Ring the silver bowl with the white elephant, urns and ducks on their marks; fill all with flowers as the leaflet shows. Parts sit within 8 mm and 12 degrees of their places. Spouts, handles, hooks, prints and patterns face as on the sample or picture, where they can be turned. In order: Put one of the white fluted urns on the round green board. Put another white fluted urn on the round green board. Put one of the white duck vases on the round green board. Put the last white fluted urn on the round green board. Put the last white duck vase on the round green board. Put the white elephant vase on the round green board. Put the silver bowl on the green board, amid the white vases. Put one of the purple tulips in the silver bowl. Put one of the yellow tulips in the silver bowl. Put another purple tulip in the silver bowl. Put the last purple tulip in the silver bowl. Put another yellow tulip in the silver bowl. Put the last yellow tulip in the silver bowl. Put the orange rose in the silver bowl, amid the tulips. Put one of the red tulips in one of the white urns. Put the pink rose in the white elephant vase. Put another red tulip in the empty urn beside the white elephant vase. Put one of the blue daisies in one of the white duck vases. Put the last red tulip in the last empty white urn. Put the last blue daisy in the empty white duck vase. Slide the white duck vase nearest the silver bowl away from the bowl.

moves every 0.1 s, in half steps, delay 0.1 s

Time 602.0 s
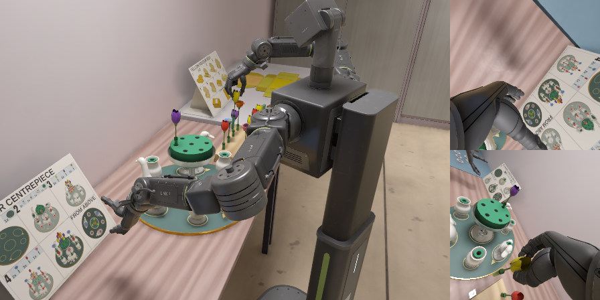C528 R511635624501600500402501481022t513520605i520554606m505556605r492534550l482534545e608595644 L421672475417522551482402512081t513512603i517409604m504408605r489408602l477410584e507609416

R432436397e407438481
R430442396e402438472
R429448392
R428454390
R426462388
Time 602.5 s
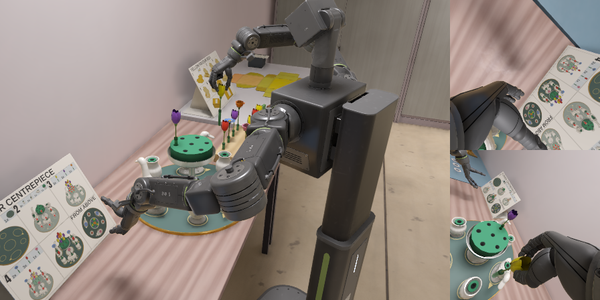C528 R496622603501600500402501481022t513521604i520554606m505556605r491535549l482534544e589583640 L421672475417522551482402512081t513512603i517409604m504408605r489408602l477410584e507609416

R426472388e394458444
R425482387e394462437
R425492387e396470430
R426508388e398482428
R427526392e401494425
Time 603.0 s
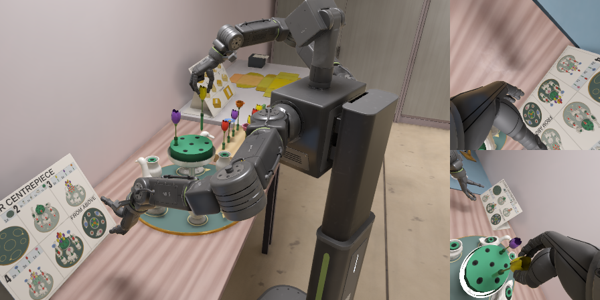C528 R480618580501600501402501481021t513521604i520554606m505555605r491535549l482534544e567575628 L421672475417522551482402512081t513512603i517409604m504408605r489408602l477410584e507609416

R436538404
R448542422
R465536446
hold
hold
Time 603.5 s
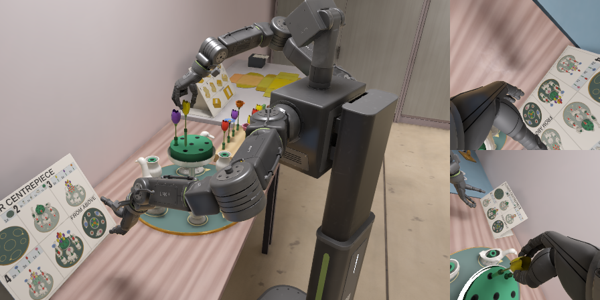C528 R468625562501600501402501481021t513521604i520554606m505555605r491535549l482534544e550575615 L421672475417522551482402512081t513512603i517409604m504408605r489408602l477410584e507609416

R502502499
hold
hold
hold
hold
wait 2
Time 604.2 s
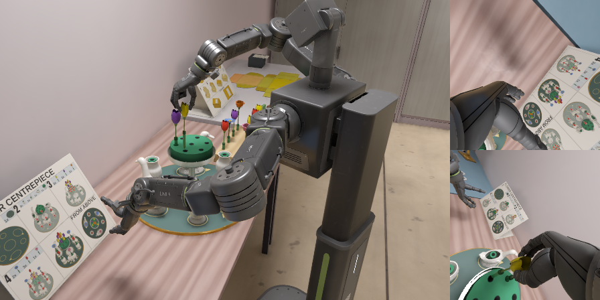C528 R467626562500600500402500481021t513521604i520554606m505555605r491535549l482534544e548575614 L421672475417522551482402512081t513512603i517409604m504408605r489408602l477410584e507609416

hold
R505498503t501505499i499496498r500501500
hold
hold
R504498501
hold
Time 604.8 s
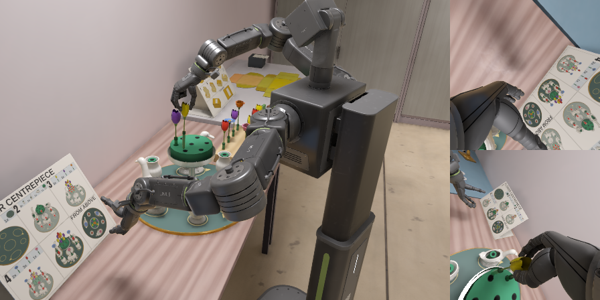C528 R467626562500600500402500481021t513521604i520554605m505555605r491535549l482534545e549575615 L421672475417522551482402512081t513512603i517409604m504408605r489408602l477410584e507609416

hold
R505500503502502499500
R506504505503502497500
R506504505
R505504503502500499500
R504506501
R504510501
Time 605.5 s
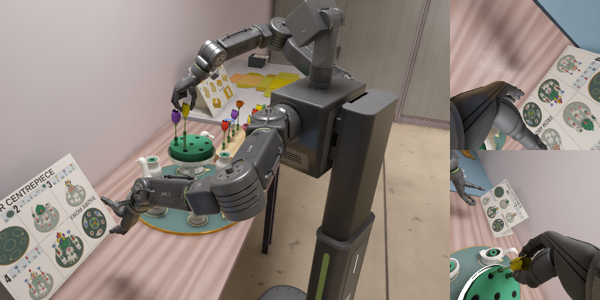C528 R468627563502600502402502482021t513521604i520554605m505555605r491536549l482534545e549575615 L421672475417522551482402512081t513512603i517409604m504408605r489408602l477410584e507609416

R504516501
R504516501
R504512499
hold
R504502499
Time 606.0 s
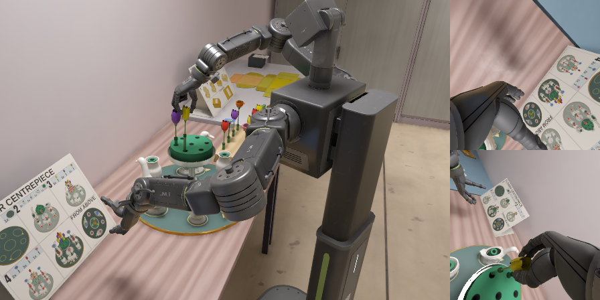C528 R468629563501600502402502482021t513521604i520554605m505555605r491536549l482534545e548576615 L421672475417522551482402512081t513512603i517409604m504408605r489408602l477410584e507609416

hold
hold
R502508501500498500500
R502518501
R502528501
R502530501
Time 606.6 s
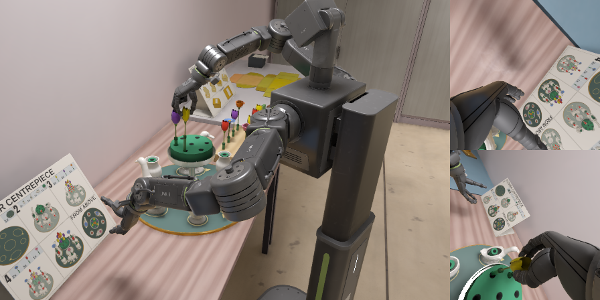C528 R468631563501600502402502481021t513521604i520554605m505555605r491536549l482534545e548577615 L421672475417522551482402512081t513512603i517409604m504408605r489408602l477410584e507609416

R504530501t499506499m500498500e493506498
R504530501
R502526499
R502524499
hold
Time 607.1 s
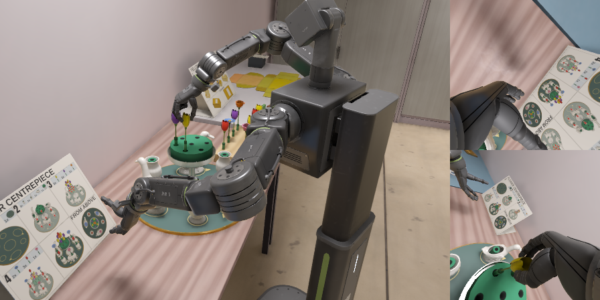C528 R468637563501600502402502481020t512521604i520554605m505555605r491536549l482534545e547579615 L421672475417522551482402512081t513512603i517409604m504408605r489408602l477410584e507609416

hold
Rt502505499
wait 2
R502502501t501503500i500499500m500499500
R502500501t499500500i500500501m500501500
Rt499499500i500501500
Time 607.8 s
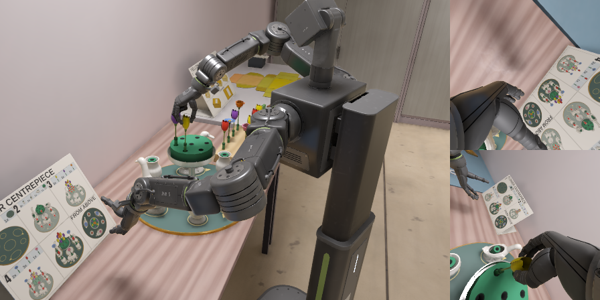C528 R468638563501600502402502481021t512521604i520554605m505555605r491536549l482534545e547579615 L421672475417522551482402512081t513512603i517409604m504408605r489408602l477410584e507609416

R502496501t500498500i500502500m500502500
R504480501t500498500i500503500m500503500
R505460503t500497500i500503500m500503500
R508430514t500492500i500509500m500510500r500500502l500499502
R515410531500502500500t501489500i500513500m500513500r500500503l500499503
R527412565500504500500t501492500i500511500r500499505e550472529
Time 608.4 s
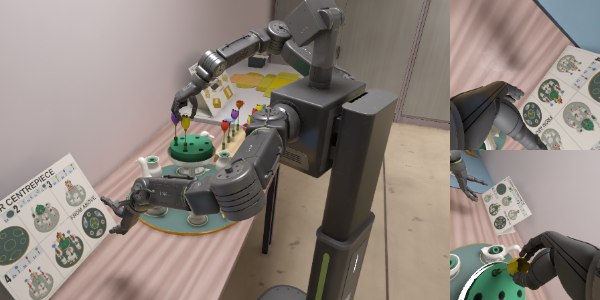C528 R468633564501600502402502481031t512516604i520559605m505560605r491535550l482534545e548578616 L421672475417522551482402512081t513512603i517409604m504408605r489408602l477410584e507609416

R538434595500506500500r500498503l500500502e566482547
R548462619500506500500r500499503e576498561
R551486631500506500500i500501500l500500501e580514566
R553502632500506500500l501500501e582524566
R553512632500508500500e583530561
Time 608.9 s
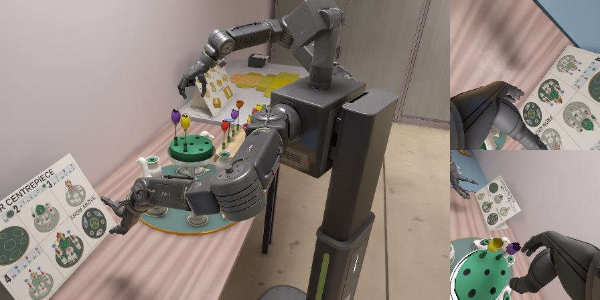C528 R475621582501600502401501484049t513508604i520570605m505571605r491534555l481534548e562575626 L421672475417522551482402512081t513512603i517409604m504408605r489408602l477410584e507609416

R553518632500508500500e581534555
R553522632500508500500l500500501e579538550
R553528630e575540543
R553534630502506499500
R550540629502508499500l500499501
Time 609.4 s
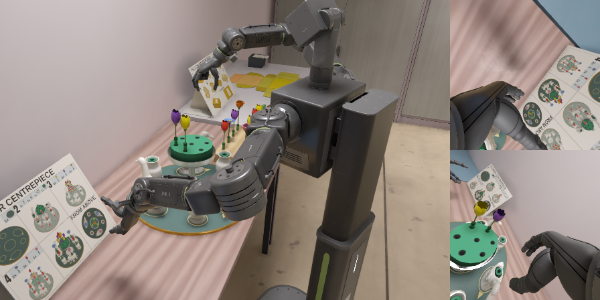C528 R485625609501600501401501489050t513508604i520570605m505571605r491534555l482533550e579582637 L421672475417522551482402512081t513512603i517409604m504408605r489408602l477410584e507609416

R550544629500508500500
R552546627500508500500
R552550627500508500500e553540518
R551554625500508500500
R549558623502508499500
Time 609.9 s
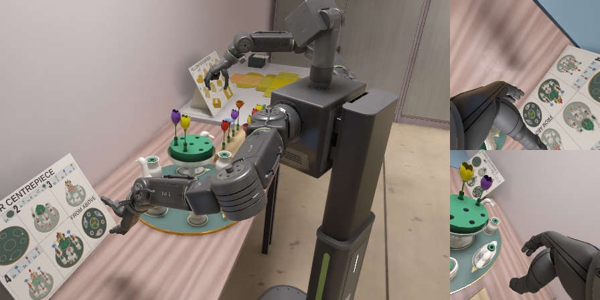C528 R495634636501600501400501494050t513508604i520570605m505571605r491534555l482533550e592592643 L421672475417522551482402512081t513512603i517409604m504408605r489408602l477410584e507609416

R548562621502508499500
R548564621502508499500
R548566619500508500500
R548570615500508500500e514536504
R548574613
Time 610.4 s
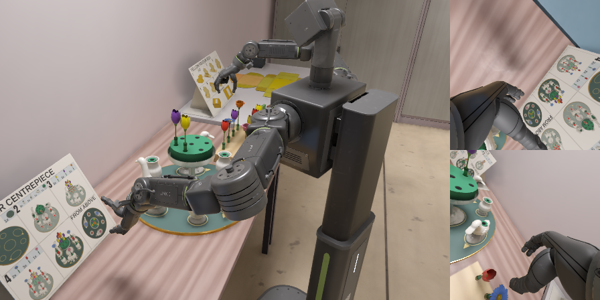C528 R504646661501600501400501499050t513508604i520570605m505571605r491534555l482533550e600601645 L421672475417522551482402512081t513512603i517409604m504408605r489408602l477410584e507609416

R545578610502506501500
R541586605502508501500
R538592593501508502500
R532588574500508500500
R524576553
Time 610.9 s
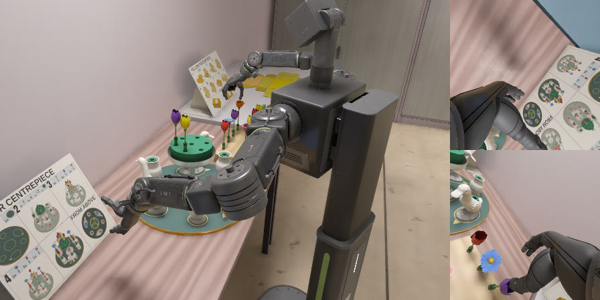C528 R513663683500600500400500504050t513508604i520570605m505571605r491534555l482533550e599610646 L421672476417522551482402512081t513512603i517409604m504408605r489408602l477410584e507609416

R515550529502504499500
R506526513
R503508503
hold
hold
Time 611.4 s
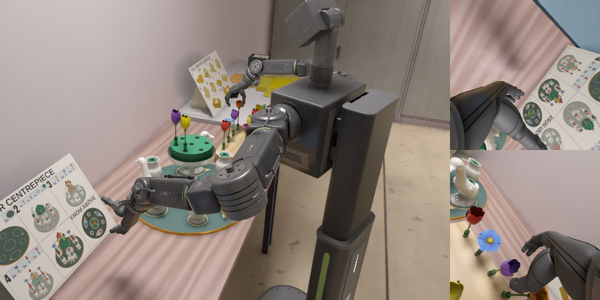C528 R516673690501600500400501507050t513508604i520570605m505571605r491534555l482533550e596616646 L421672476417522551482402512081t513512603i517409604m504408605r489408602l477410584e507609416

hold
hold
R501498498
R499498496
hold
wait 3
